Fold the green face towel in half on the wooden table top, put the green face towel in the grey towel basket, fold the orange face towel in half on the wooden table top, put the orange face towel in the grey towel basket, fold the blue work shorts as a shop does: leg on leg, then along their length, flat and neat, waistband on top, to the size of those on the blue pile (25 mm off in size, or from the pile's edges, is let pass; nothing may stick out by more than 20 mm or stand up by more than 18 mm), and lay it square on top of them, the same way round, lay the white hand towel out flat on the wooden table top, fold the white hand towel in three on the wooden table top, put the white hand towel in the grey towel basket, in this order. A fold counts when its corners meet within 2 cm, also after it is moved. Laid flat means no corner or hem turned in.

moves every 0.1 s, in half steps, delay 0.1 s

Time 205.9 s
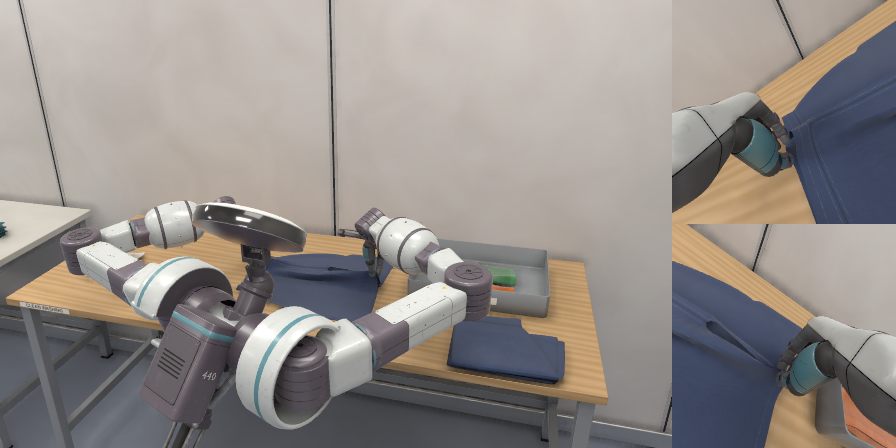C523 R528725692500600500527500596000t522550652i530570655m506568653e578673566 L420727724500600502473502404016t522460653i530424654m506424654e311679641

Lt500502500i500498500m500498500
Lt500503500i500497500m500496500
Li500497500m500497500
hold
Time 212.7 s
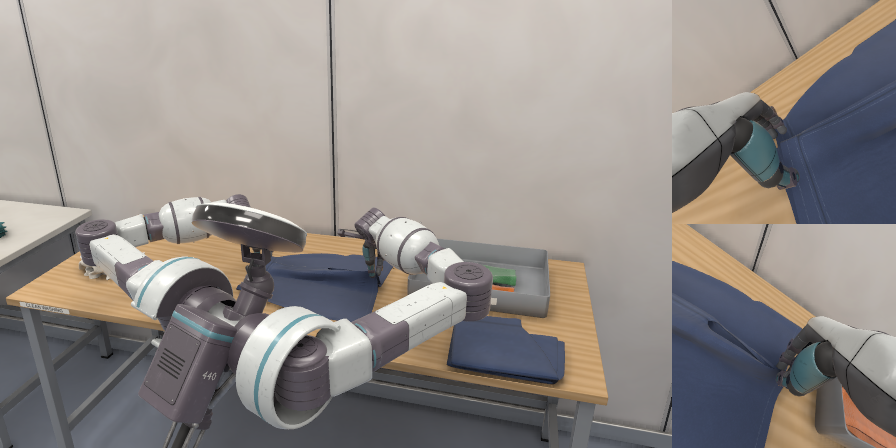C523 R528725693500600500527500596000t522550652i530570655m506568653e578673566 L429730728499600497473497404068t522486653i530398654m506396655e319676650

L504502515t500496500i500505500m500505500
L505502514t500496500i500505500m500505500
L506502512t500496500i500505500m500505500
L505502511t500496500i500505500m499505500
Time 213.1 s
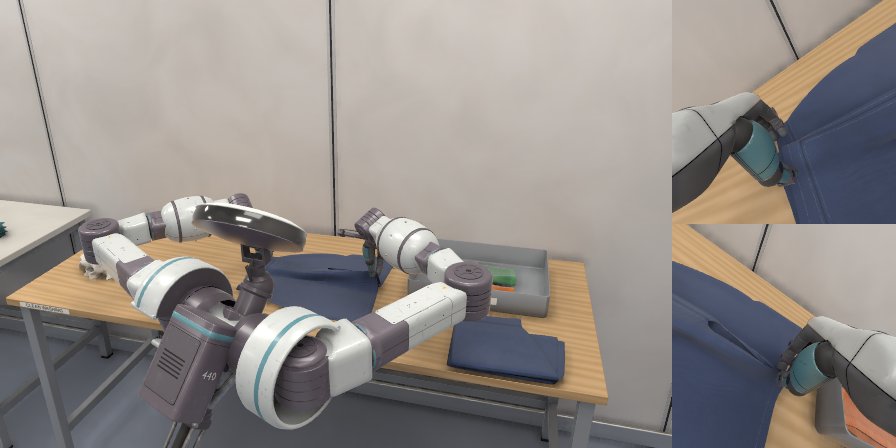C523 R528725692500600500527500596000t522550652i530570655m506568653e578673566 L430730731499600497473497404058t522482653i530404655m506402655e321676652

L502502507t500496500i500504500m499505500
L500504503t500496500i500503500m500505500
L499510502t500496500
L499514502t500499500m500501500
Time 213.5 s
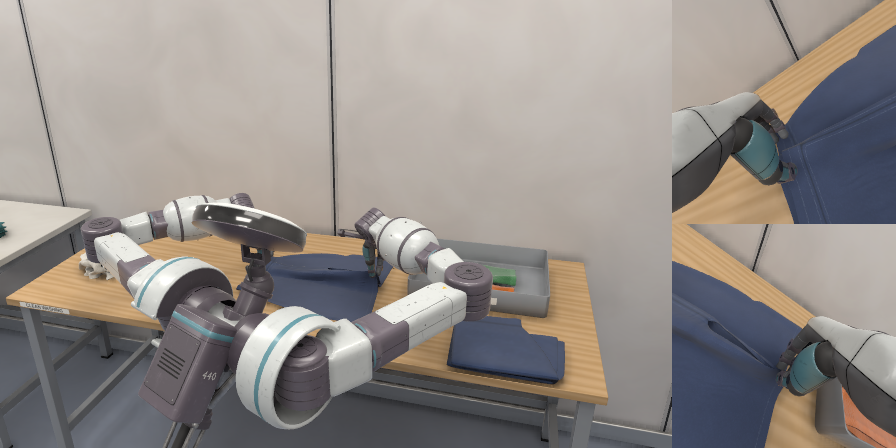C523 R528725692500600500527500596000t522550652i530570655m506568653e578673566 L430731733499600497473497404048t522477653i530409655m506409654e322675653

L499516502t500495499i500504499m500502499
L502514501t500499500i500501500m500501500
L500514500t500499500i500501500
L500512500t500495500i500503500m500502500
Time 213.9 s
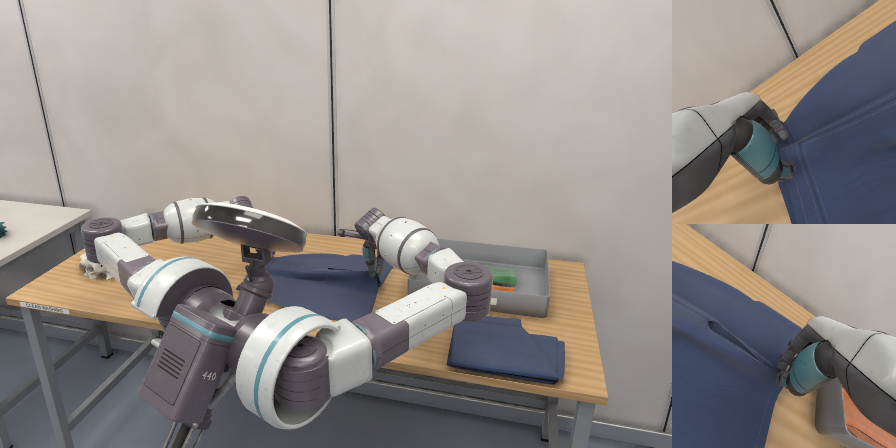C523 R528725692500600500527500596000t522550652i530570655m506568653e578673566 L430734733499600497473497404041t522473653i530412654m506411654e322676653

L500512500t500500501i500499500m500499500
L500510500t500501500
L500508500
L500506500
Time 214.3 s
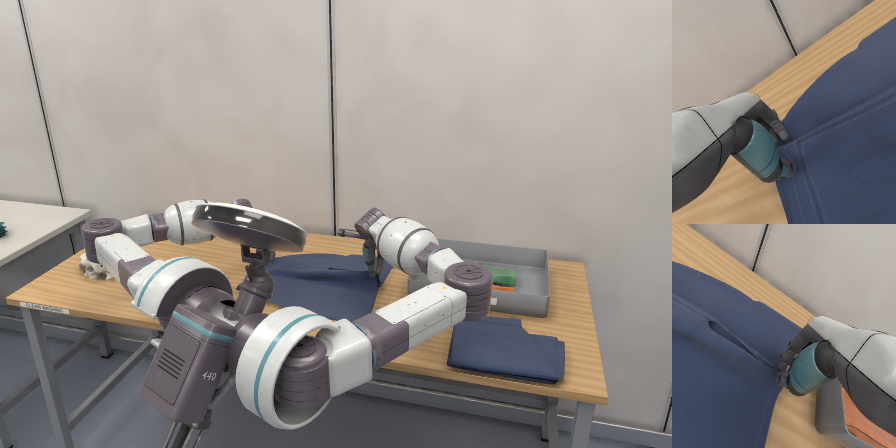C523 R528725692500600500527500596000t522550652i530570655m506568653e578673566 L430736733499600498473497404039t522472653i530412654m506411654e322676653

L500506500t500502500
hold
Lt500503501
hold
Lt500501501i500501500m500501500
L500504497t500499500
L498504496t500494499i500504500m500502500
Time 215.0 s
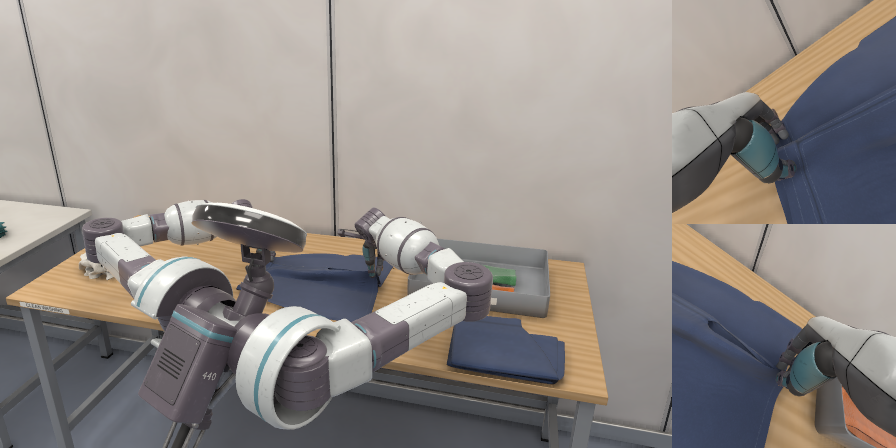C523 R528725692500600500527500596000t522550652i530570655m506568653e578673566 L430736733499600497473497404042t521473653i530411654m506410654e322676653

L498504496t500498500i500502500m500502500
L498504496t500497500i500504500m500505500
L498504496t500502500i501500500m500501500
L498502496t500497500i500503500m500501500
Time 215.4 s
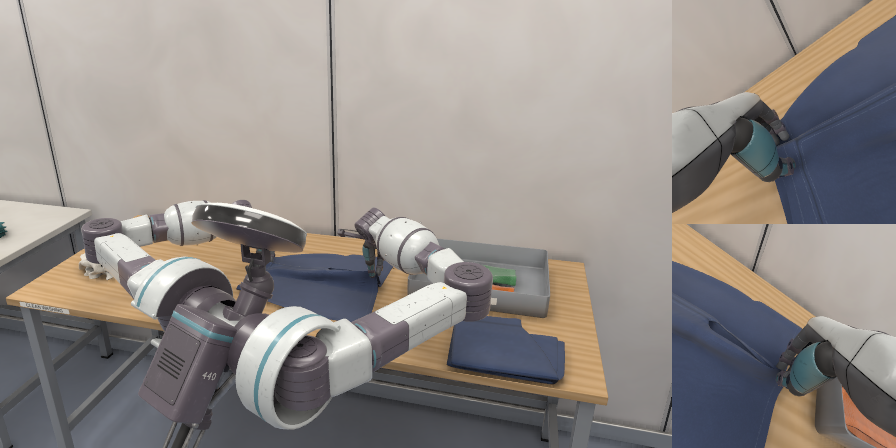C523 R528725692500600500527500596000t522550652i530570655m506568653e578673566 L430737732499600497473497404034t522468653i530414654m506413654e322676652

L498502496t500502500i500501500m500501500
R500500500 L498504496t500499501i500504500m500505500
L498504496t500499501i500504500
L498502496i500504500m500505500
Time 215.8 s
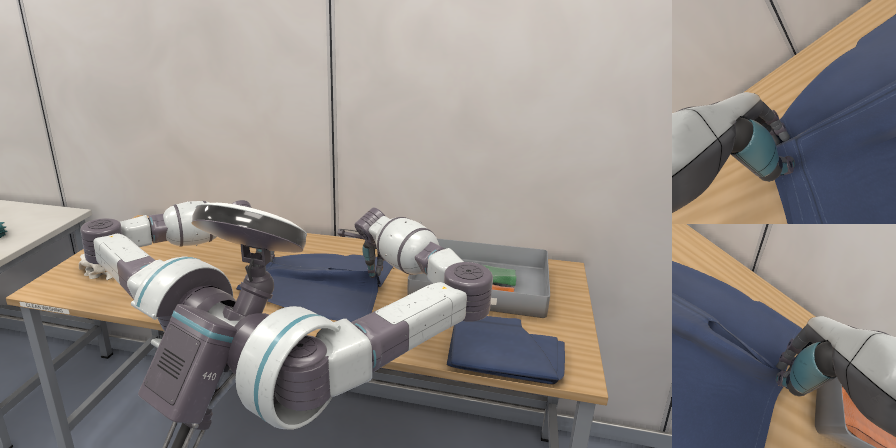C523 R528725692500600500527500596000t522550652i530570655m506568653e578673566 L430737732499600498473497404030t522466652i530416654m506415654e321676652

L498502496t499498500i500504500m500505500
L498504496t499497500i500504500m500505500
L499504494i500504500m500504500
Lt500498500i500504500m500504500
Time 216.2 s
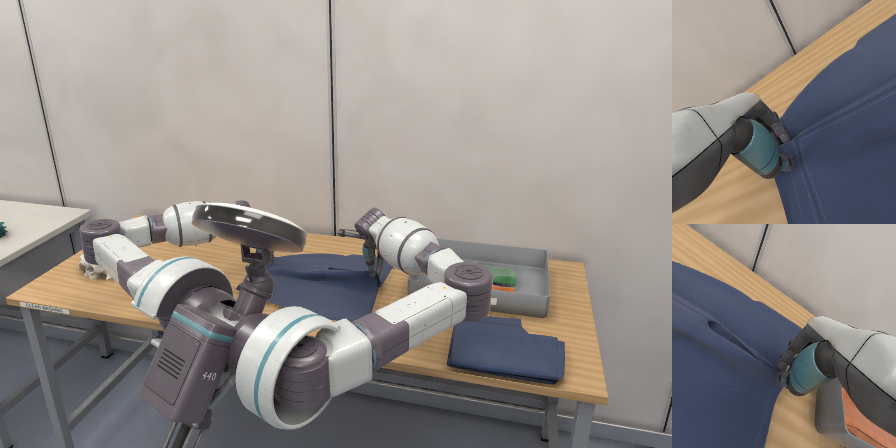C523 R528725692500600500527500596000t522550652i530570655m506568653e578673566 L430737731499600498473497404021t522462653i530421654m506422654e321676652

L500504497t500498500i500504500
L498504496t500498500i500504500m500504500
Lt500498501i500504500
L498504496t500498501i500504500m500504500
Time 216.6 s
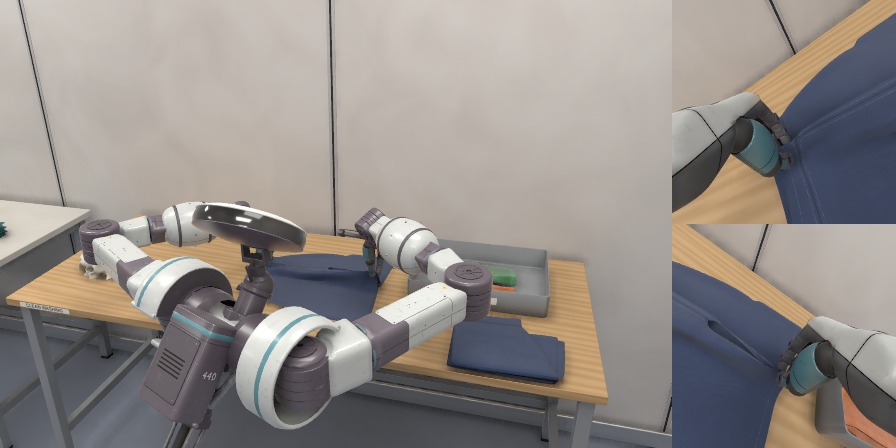C523 R528725692500600500527500596000t522550652i530570655m506568653e578673566 L429737730499600498473497404013t522459653i530425655m506425655e320676651

L499504494t499497501m500504500
Lt499496500i500504500m500505500
L498504496t499495500i500506500m500507499
Lt500494500i500507500m500507499
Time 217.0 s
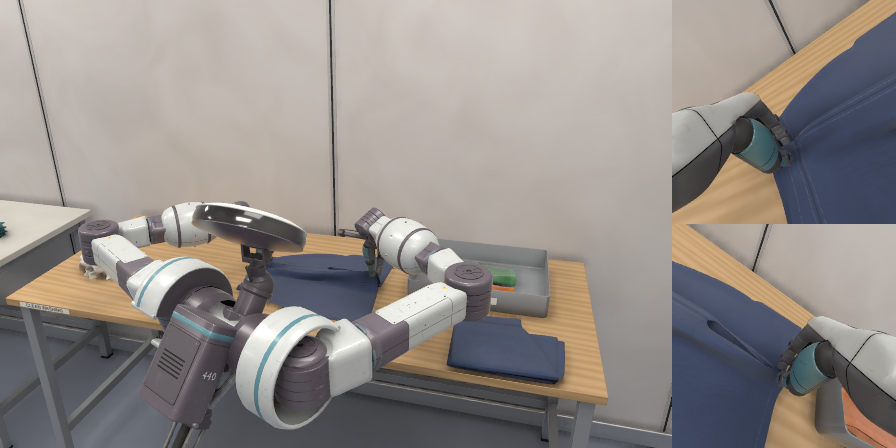C523 R528725692500600500527500596000t522550652i530570655m506568653e578673566 L429736729499600498473497404008t522456654i530428655m506428656e320676651

Lt500494500i500508499m500507499
L498506499t500497499m500503499
Lt500488497i500510497m500506498
Lt501481494i499514495m501508496
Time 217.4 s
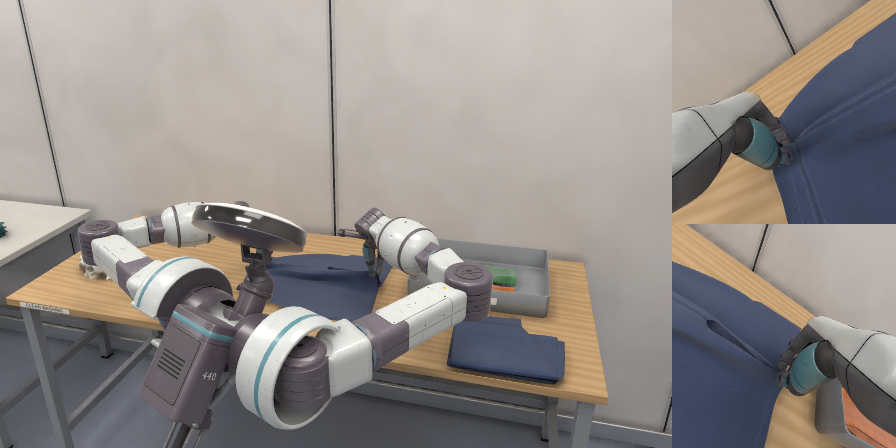C523 R528725692500600501527500596000t522550652i530570655m506568653e578673566 L429736729499600498473498404004t522455655i530432656m506431656e320676651

Lt502477492i499516494m501510495
Lm501509496
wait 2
Lt501479493
L498504499
L498498499
R500498500 L500492497
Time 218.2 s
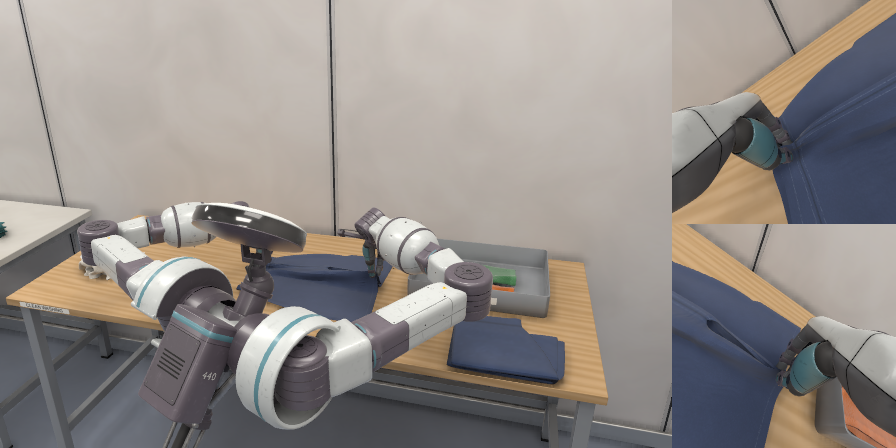C523 R528725692500600500527500596000t522550652i530570655m506568653e578673566 L429736729499600498473498404001t522454654i531432656m506433656e319677650

R500494500 L498482496503500500500
R500492500 L498472493
R500492500 L498468493504500498500
R500492500 L498468493
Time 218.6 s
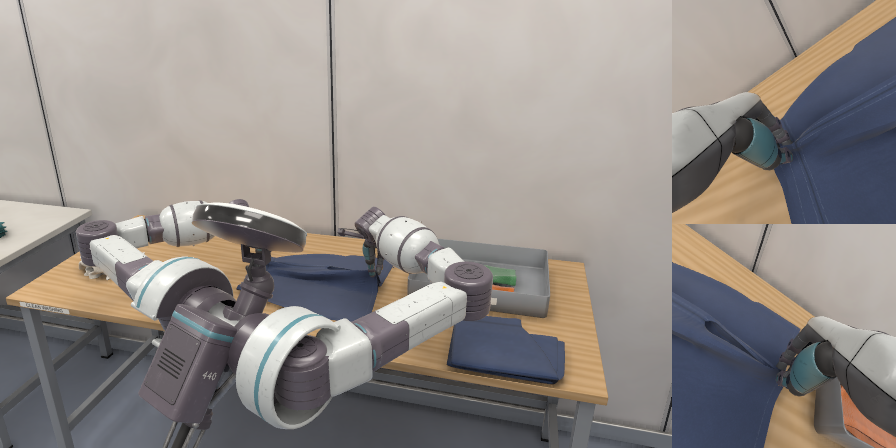C523 R528724692500600500528500596000t522550652i530570655m506568653e578673566 L429733728499600499473499404000t522454654i531433656m506434655e319677650

R500492500 L498468493
R500492500 L499468492
R500490500 L499468492
R500488500 L499468492
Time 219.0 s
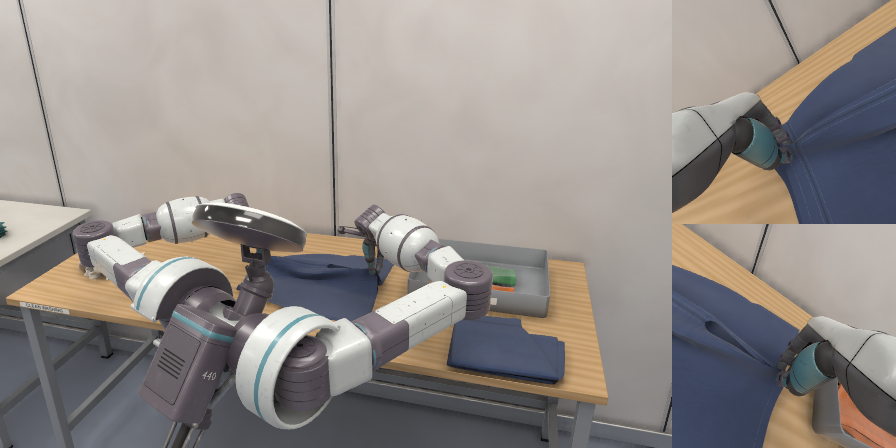C523 R527722692500600500528500596000t522550652i530570655m506568653e578672566 L428726727500600500473500404000t522454654i531433656m506434655e317676648

R500488500 L497468490
R500488500 L498470489
R500488500 L498470489
R500486500 L497470490
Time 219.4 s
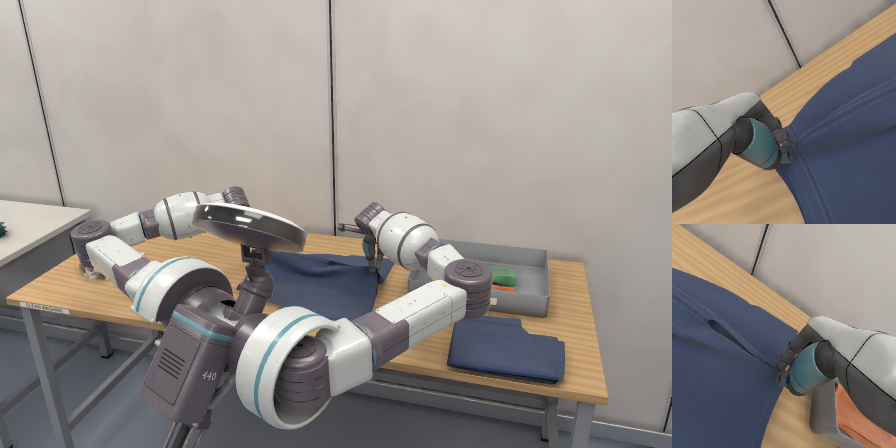C523 R527720692500600500527500596000t522550652i530570655m506568653e578671566 L428720725500600500473500404000t522454654i531433656m506434655e317676648

R503488500 L497472490
R500488500 L497476490
R500492500 L497482490
R500494500 L499488494
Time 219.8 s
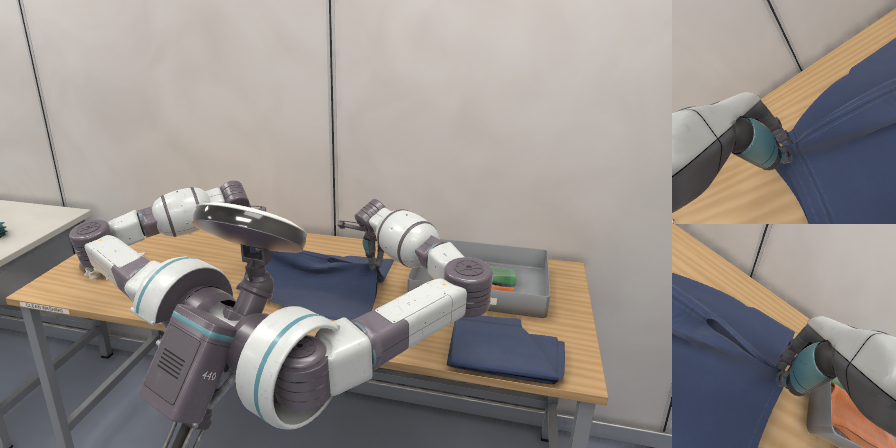C523 R528717692500600500528500596000t522550652i530570655m506568653e578670566 L428714722500600500473500404000t522454654i531433656m506434655e316676647

R500496500
R500498500 L500498500
hold
hold
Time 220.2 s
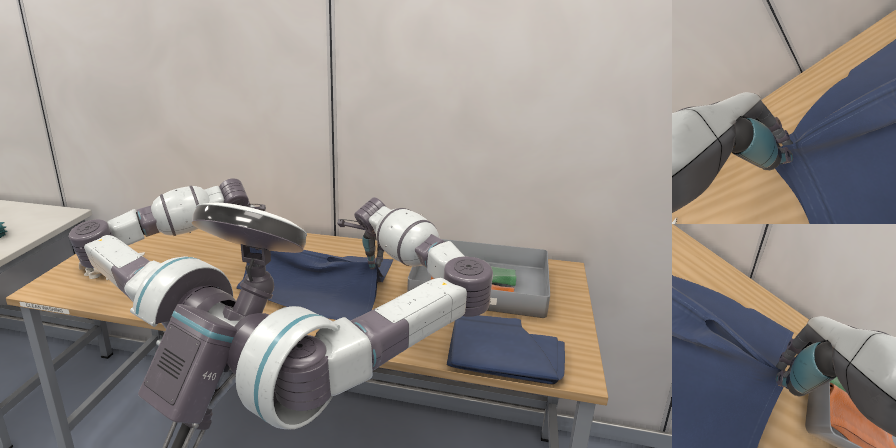C523 R527717692500600500527500596000t522550652i530570655m506568653e578670566 L427713722500600500473500404000t522454654i531433656m506434655e316676647

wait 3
R500492500 L500490500
R500482500e498480499 L498480499
R500468500e498476499 L498466499
R500460500 L500456500
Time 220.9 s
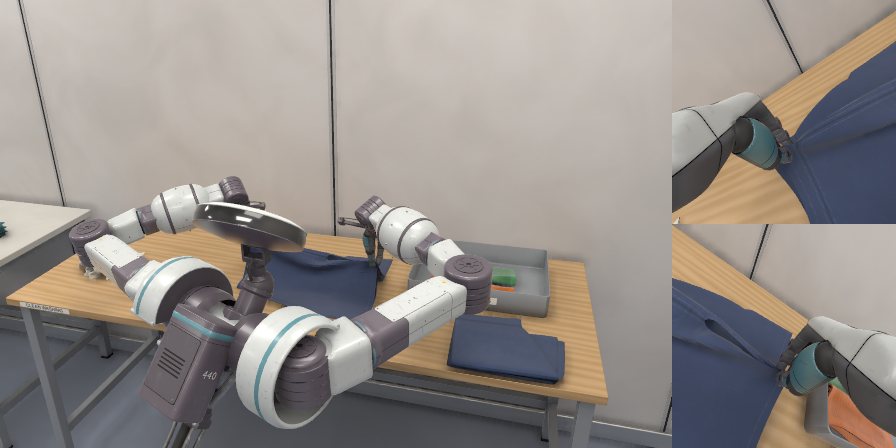C523 R528715693500600500527500596000t522550652i530570655m506568653e578668566 L427711722500600500473500404000t522454654i531433656m506434655e316675647

R501460498 L501452498
R500458500 L503450500
R500458500498500499500 L500452500
R500456500 L500452500
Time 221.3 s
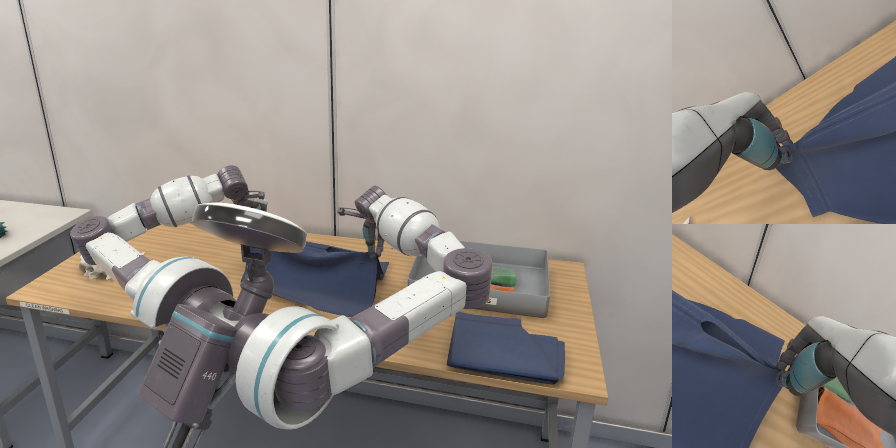C523 R528706692500600500528500596000t522550652i530570655m506568653e577664566 L428700722500600500473500404000t522454654i531433656m506434655e318674649

R500456500e496472499 L500452500
R500458500 L500452500
R500456500 L500450500
R500456500e494488501 L500452500e513494512
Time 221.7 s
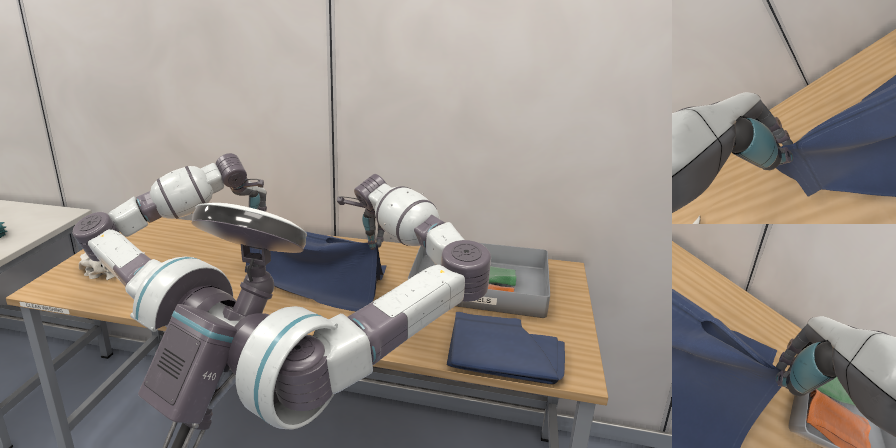C523 R528697692500600500528500596000t522550652i530570655m506568653e576659566 L427690722500600500473500404000t522454654i531433656m506434655e320671650

R500456500e494476501 L500452500
R500458500e494470498 L500454500
R500454500 L500450500
R500454500 L500450497
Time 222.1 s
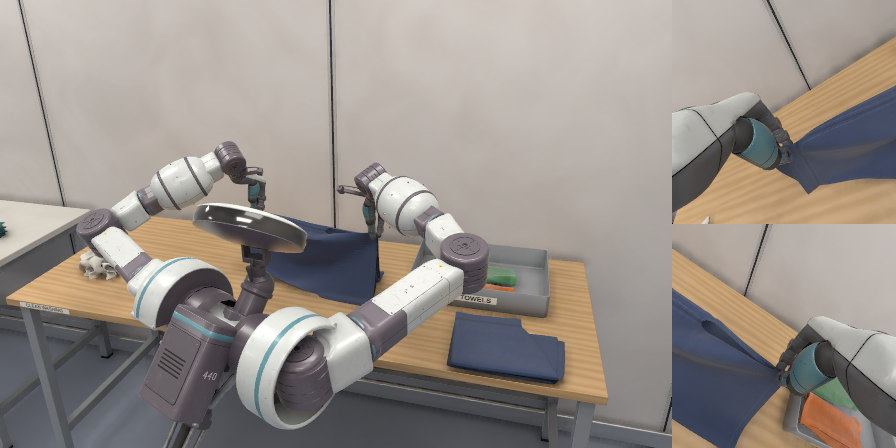C523 R528688693500600500528500596000t522550652i530570655m506568653e575655566 L428680722500600500473500404000t522454654i531433656m506434655e322669652

R500456500 L500452497e515492513
R502454501 L500452500
R503454500 L499456502
R501454498 L500452500
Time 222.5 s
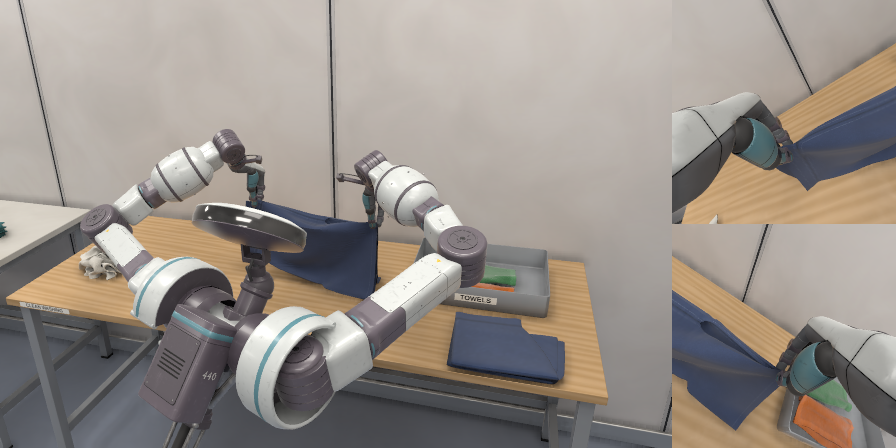C523 R528679693500600500528500596000t522550652i530570655m506567653e573650567 L428671722500600500473500404000t522454654i531433656m506434655e325667654

R498458499 L500456500
R500464500 L500462500
R500472500e494480498 L500470500
R500480500 L500480500
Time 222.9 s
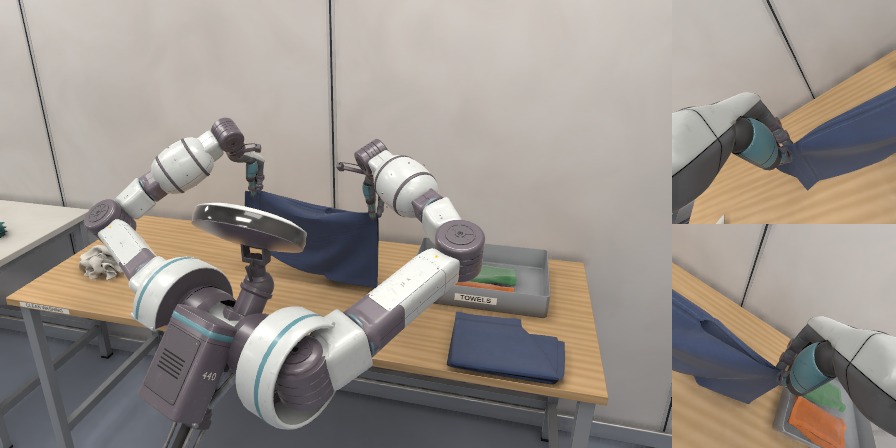C523 R528671692500600500528500596000t522550652i530570655m506567653e572647567 L428662722500600500473500404000t522454654i531433656m506434655e327664656

hold
R500496500 L498494499
L500498500
hold
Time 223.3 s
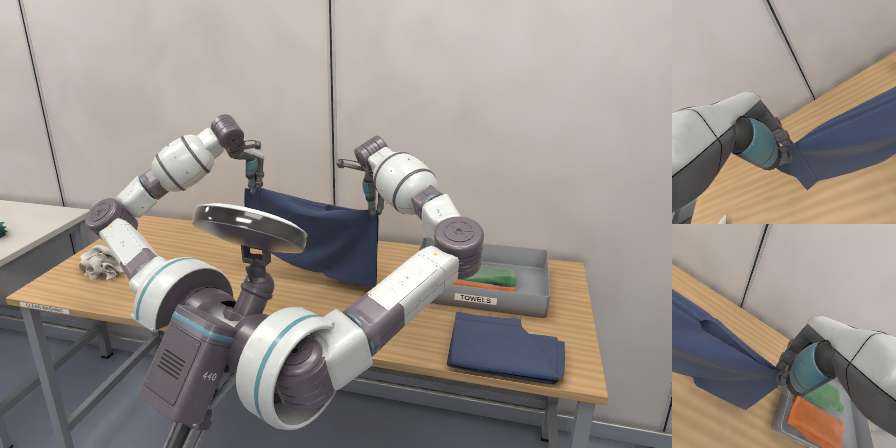C523 R528669692500600500528500596000t522550652i530570655m506567653e571645567 L428660722500600500473500404000t522454654i531433656m506434655e328663657

hold
hold
hold
hold
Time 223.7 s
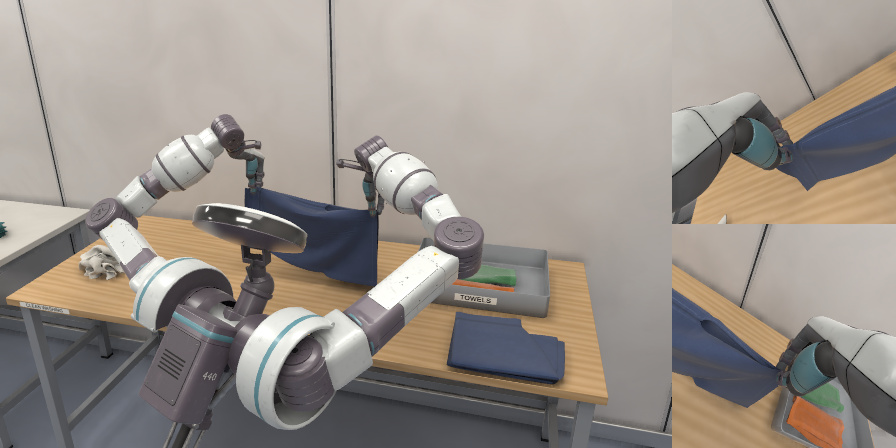C523 R528669692500600500528500596000t522550652i530570655m506567653e571645567 L428660722500600500473500404000t522454654i531433656m506434655e329663657

hold
hold
hold
hold
hold
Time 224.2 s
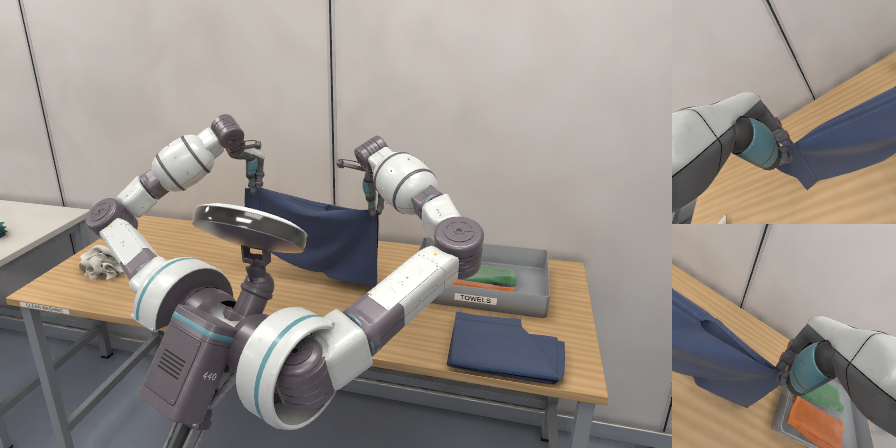C523 R528669692500600500528500596000t522550652i530570655m506567653e571645567 L428660722500600500473500404000t522454654i531433656m506434655e329663657

hold
hold
R501498496500502500500 L505498506500504500500
R503496492500506500500 L511498515500508500500
R507496488500512500500 L518496526500512500500
